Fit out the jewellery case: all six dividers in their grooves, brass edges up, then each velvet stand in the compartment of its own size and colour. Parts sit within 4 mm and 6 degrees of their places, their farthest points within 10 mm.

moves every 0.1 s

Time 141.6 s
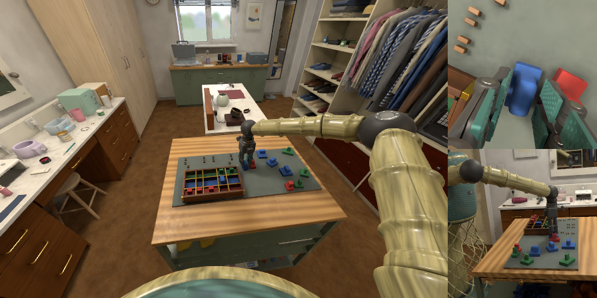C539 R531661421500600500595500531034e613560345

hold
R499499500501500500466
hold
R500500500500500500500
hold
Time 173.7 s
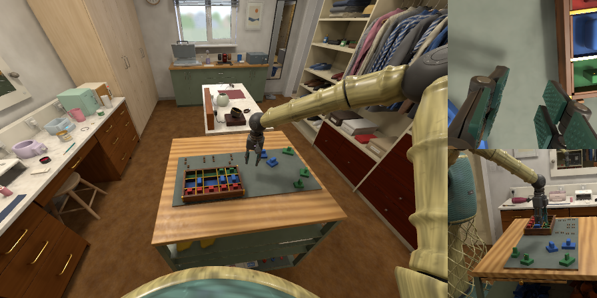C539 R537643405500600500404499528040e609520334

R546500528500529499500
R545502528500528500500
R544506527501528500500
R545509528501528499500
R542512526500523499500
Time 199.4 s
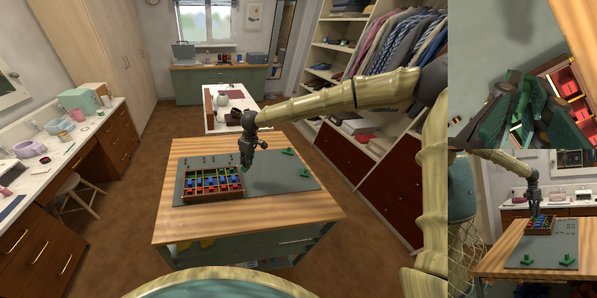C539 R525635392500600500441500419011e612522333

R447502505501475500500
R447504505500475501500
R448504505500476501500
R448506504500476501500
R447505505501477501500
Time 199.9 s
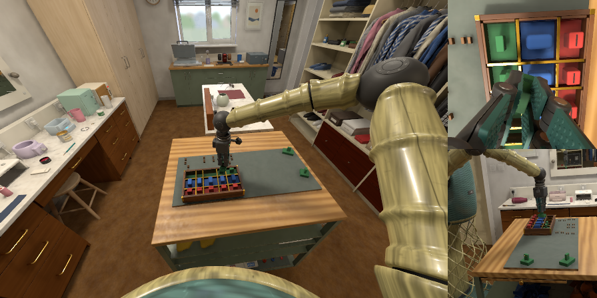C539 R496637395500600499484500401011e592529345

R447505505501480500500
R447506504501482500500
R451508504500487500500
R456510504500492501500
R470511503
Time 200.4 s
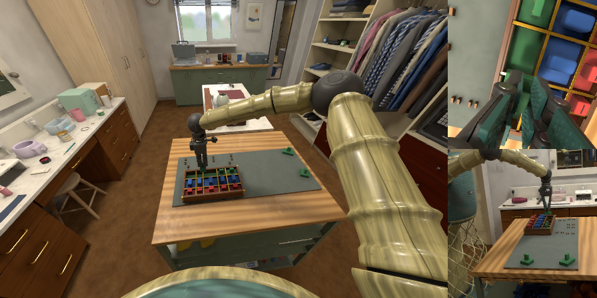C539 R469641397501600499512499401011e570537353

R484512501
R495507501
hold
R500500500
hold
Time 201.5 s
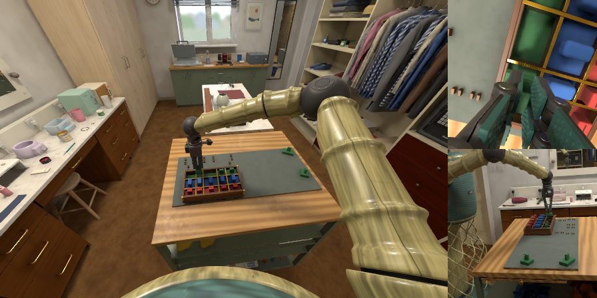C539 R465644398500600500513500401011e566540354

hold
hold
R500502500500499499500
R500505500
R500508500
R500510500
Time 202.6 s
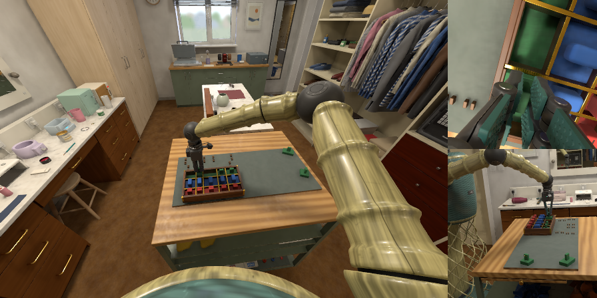C539 R466652398501600500514500401011e565544355

R500512500
R500512499
R500511500
R500508500
R500505500
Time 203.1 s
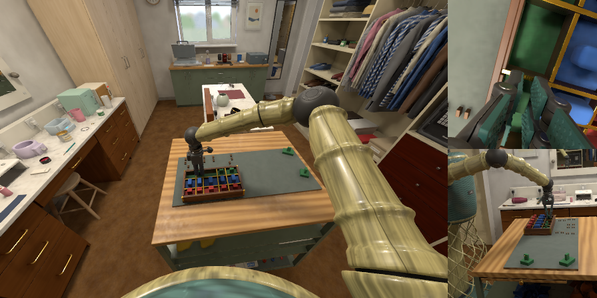C539 R466658398501600500514500401011e564547356

hold
hold
R500500500500500500510
R500500500500500500509
hold
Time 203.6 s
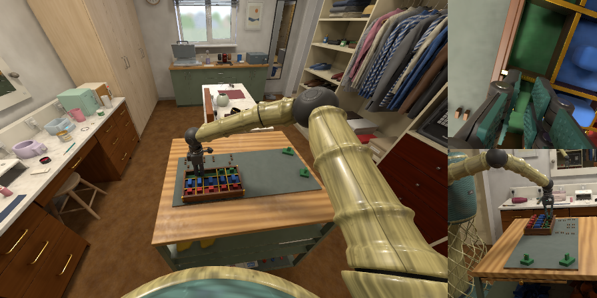C539 R466658398501600500514500401016e564547356

hold
R500499500
R501491500e500492498
R505482502
R519477508
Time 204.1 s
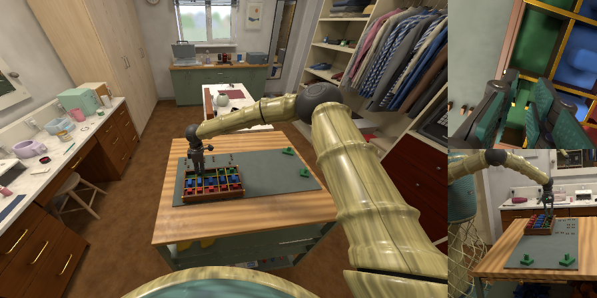C539 R468653399501600500514500401020e565544355

R535478513500501500510
R546484518500502500500
R550490520500503500500
R551494520500505500500
R551495520500506500500
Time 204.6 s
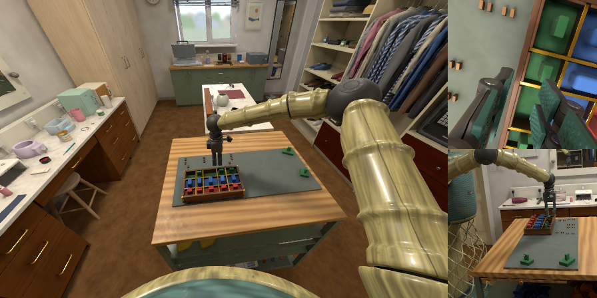C539 R493646409500600500508500400030e584540351

R551495520500506499500
R551495521500506499500
R551495521500507500500
R551496520500507500500
R551497520500507500500
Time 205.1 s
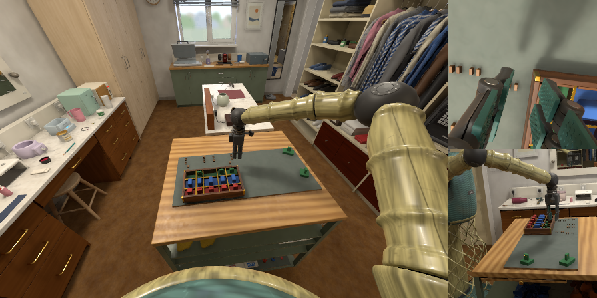C539 R518644419500600500497500400030e601541346

R551498520500507499500
R551499520500506499500
R551499521500506500500
R551500520500507500500
R551501520500507499500
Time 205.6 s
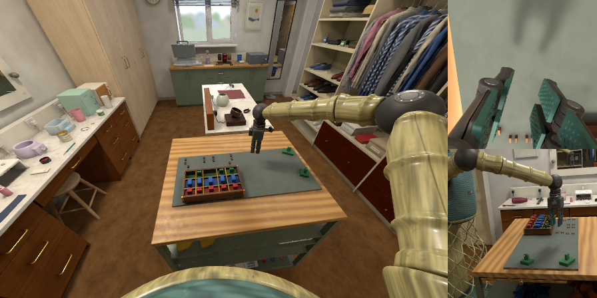C539 R545644430500600500484500401030e614544341

R551502520500507499500
R551503520501507500500e513506495
R550503520501507500500
R550503520501506499500
R551505520500506499500
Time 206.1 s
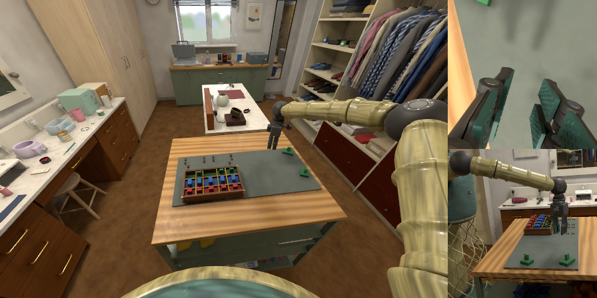C539 R573645441500600500472500404030e621549339

R551506521500506500500
R550505521501506500500
R551505520501505499500
R547508518500503499500
R542511517
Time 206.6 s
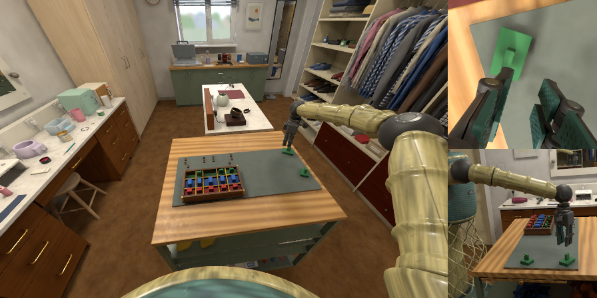C539 R603649453500600499463499407030e623558340

R528514512501501499500
R514515506
R504509502
hold
hold
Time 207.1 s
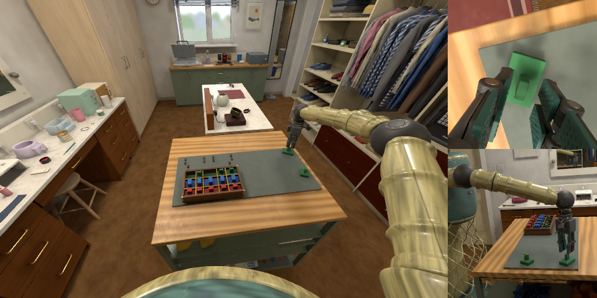C539 R609654456500600500462500407030e622564341

hold
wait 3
R498499500
hold
hold
hold
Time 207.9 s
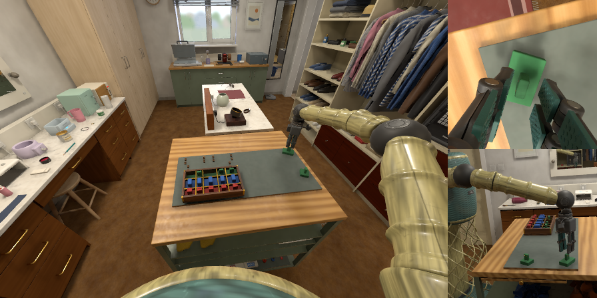C539 R609654456501600500462500407030e622564341

R500503500500500500494
R500507500
R500509500
R500508500
R499508500
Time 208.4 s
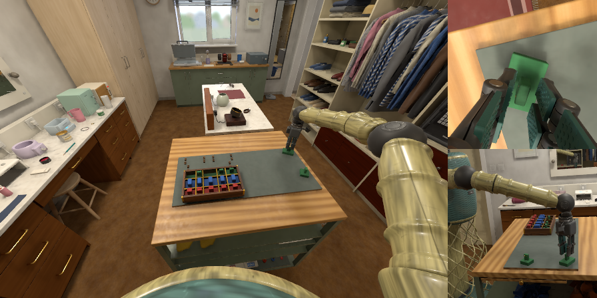C539 R609658456500600500462500407024e621566341

R499508499
R499506499
R500504500
hold
hold
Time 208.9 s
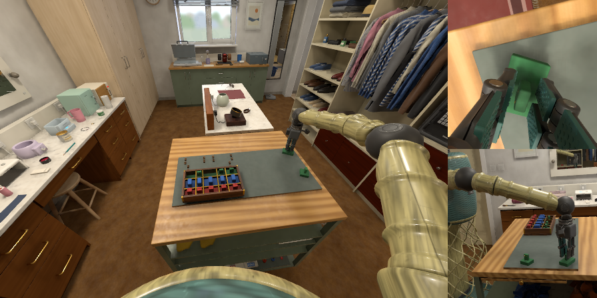C539 R609661456500600500462500407024e621568342

R499499499500500500476
hold
hold
hold
hold
hold
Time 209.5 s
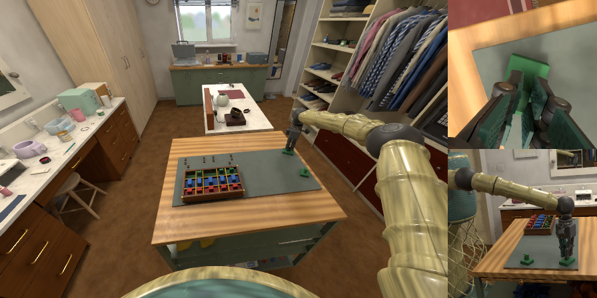C539 R609661456500600500462500407011e621567342

R499491500
R498480500
R495466498
R489458495
R477458490
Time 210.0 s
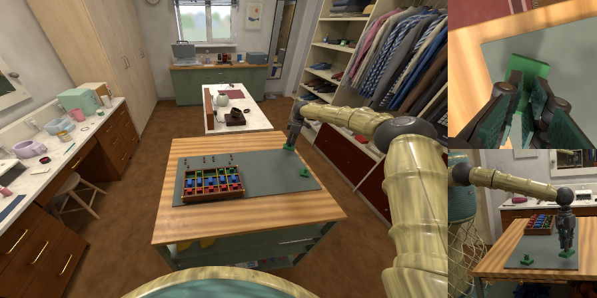C539 R607648455500600501462501407011e623560340

R466465485499499500500
R457477482499498500500
R452487480499497501500e498479496
R449493478499495501500
R450493479500493500500
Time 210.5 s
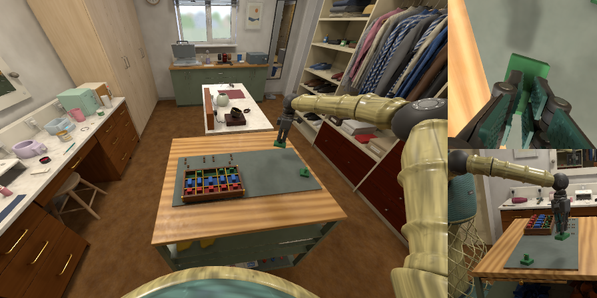C539 R587637446500600500466500406011e623547337

R450494479500493500500
R450495478499493501500
R450496479499493501500
R449496479500493501500
R449498479500493500500
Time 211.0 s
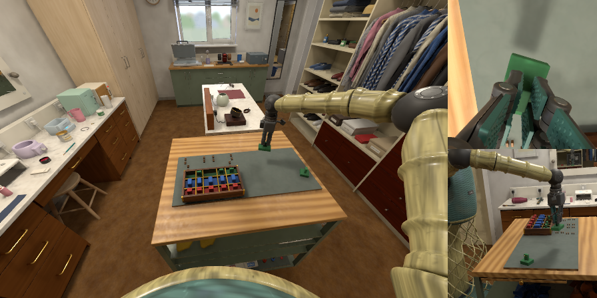C539 R560634435500600500478500402011e619540337

R450498478499492500500
R450499478499492500500
R450500479500493501500
R450502479500493501500
R450502479500493500500
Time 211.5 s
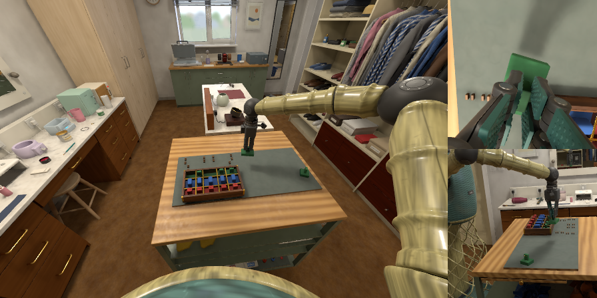C539 R531634422500600500493500400011e609537341

R450503478500492500500
R450504479500493500500
R450505478499493501500
R451505479499493501500
R450506479500494501500
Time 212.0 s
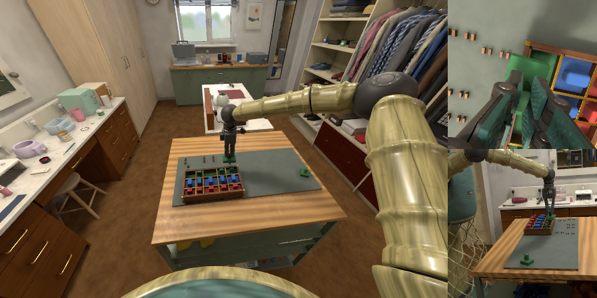C539 R504637410500600500507500400011e595536347

R451506479500495500500
R453506479500496500500e467496508
R458508481500497500500e469500508
R470511487e478504506
R484513493
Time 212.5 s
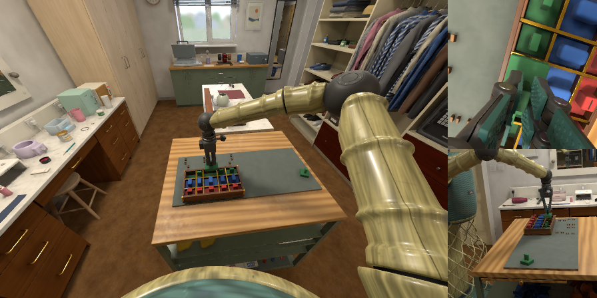C539 R481642400501600500514500401011e579536351

R495508498500500501500
R499503499
hold
hold
R500503500
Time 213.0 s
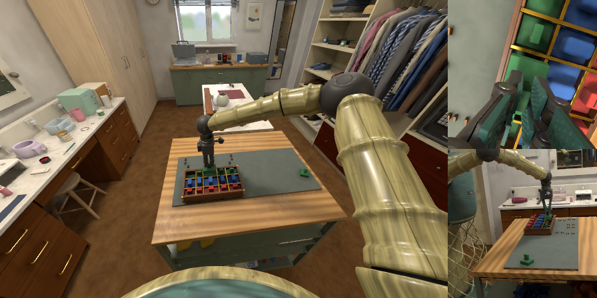C539 R480644400500600500514500401011e578537352

R500506500
R500509500
R500509500
R500509500
R500509500
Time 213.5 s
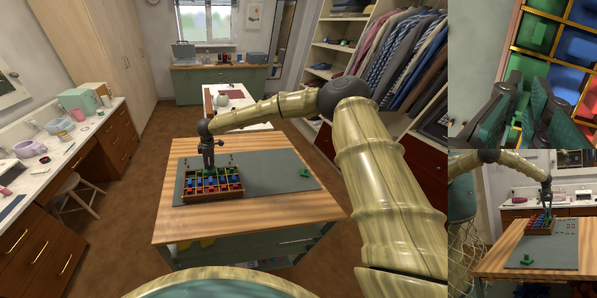C539 R480648400500600500514500401011e577539352

R500509499
R500509499
R500510500
R500512500
R500512500
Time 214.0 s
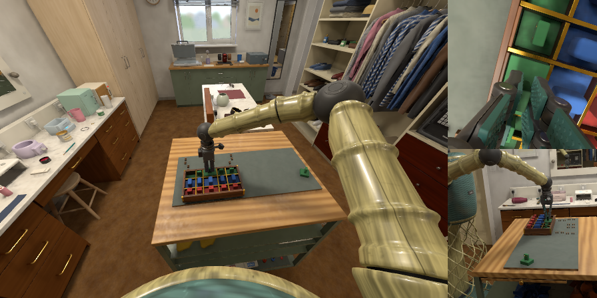C539 R480654399500600500513500401011e576543354

R500511500
R500508500
R500505500
R500502500
hold
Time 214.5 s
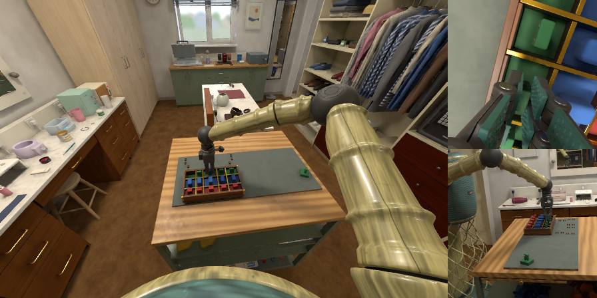C539 R480658400500600500513500401011e575545354

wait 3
R500501499
hold
hold
R500501500499500500510
R500501500499500500509
R500501500500500501500
hold
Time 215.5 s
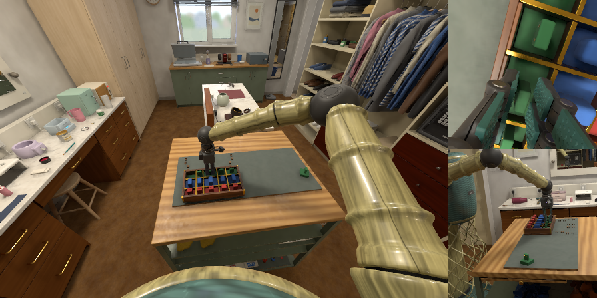C539 R480658400500600499514499401020e576545354

R501495499
R502487500
R512480501
R528477501500499500500
R542480502500496500510
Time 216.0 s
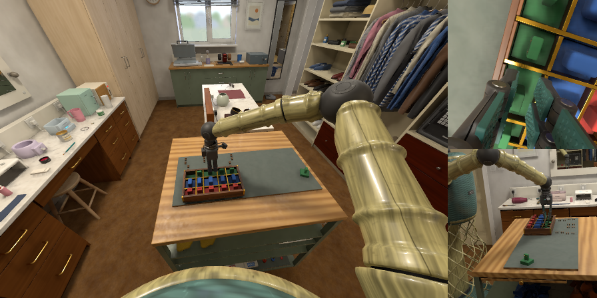C539 R486651400500600500514500401020e583541352

R550486502500494500500
R553492502500491499500
R553493503499488499500
R553494503499486500500
R554495502500485500500
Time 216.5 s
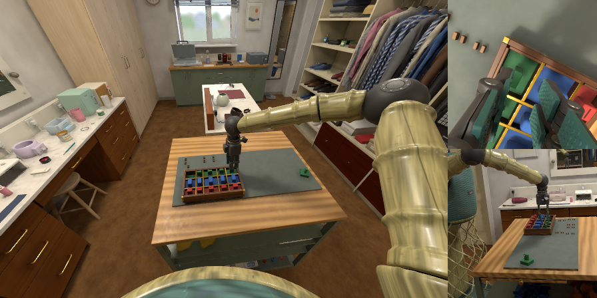C539 R514645401500600500533500405030e606539343

R554496502500485499500
R553496502500485499500
R552497503500484500500
R553497503500484500500
R554499503500485499500
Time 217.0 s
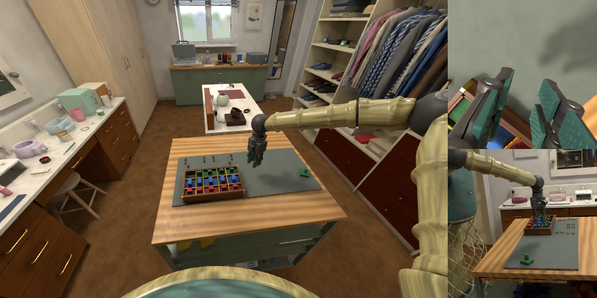C539 R543644403499600500559500419030e628541332

R553500503500485499500
R553501503500485499500
R553501503500485499500
R553502502500485500500
R554504502500484500500
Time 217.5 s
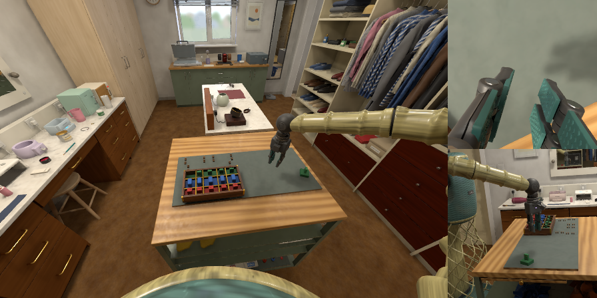C539 R572644405500600500579500439030e645545319

R554505502500484499500
R553505503500485499500
R552505503500486499500
R553505503500488499500
R551507503500491500500
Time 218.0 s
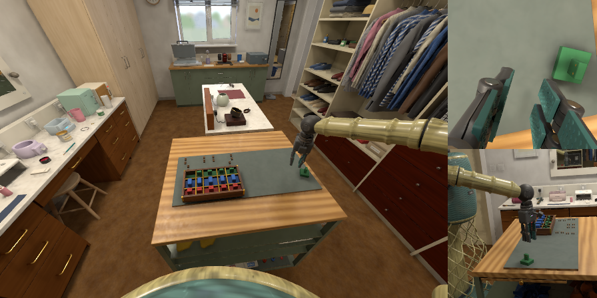C539 R598647406500600500592500460030e656550308

R547511502500494500500
R536514501
R522515501500499499500
R509511501
R502505500
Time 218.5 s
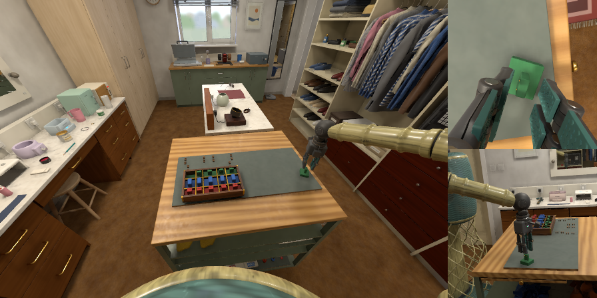C539 R617654407500600500595500468030e660555303

hold
hold
hold
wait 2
R498499500
hold
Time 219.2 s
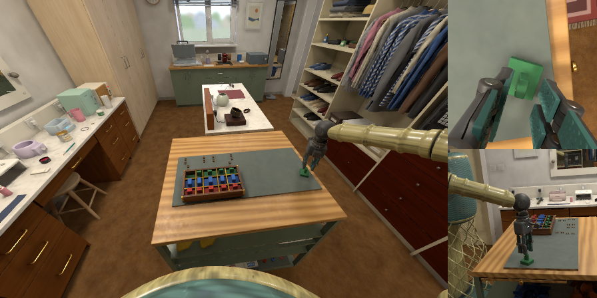C539 R618654407500600500595500468030e660555304

R498499500
R499499500
hold
R499500500500500500494
R499503501
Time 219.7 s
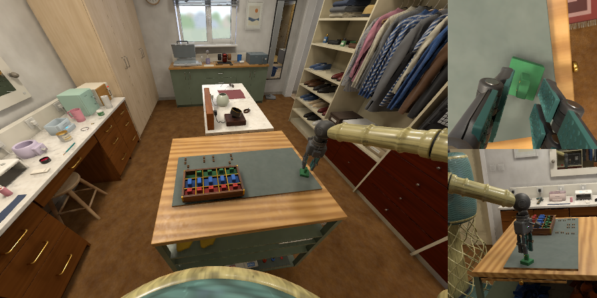C539 R617655407500600500595500468025e660555304

R500507501
R500509501
R500509500
R499508500
R499507500
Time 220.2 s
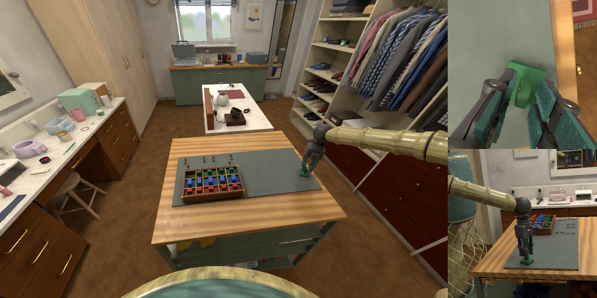C539 R617659408500600500595500468024e660557305

R499505500
R500503500
R500502500
hold
hold
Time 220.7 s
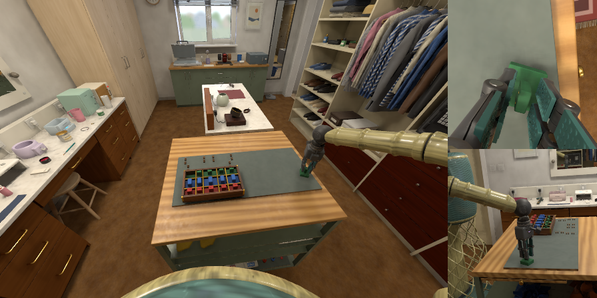C539 R618661408500600500595500468024e659557306

R499499499501500500476
hold
hold
hold
hold
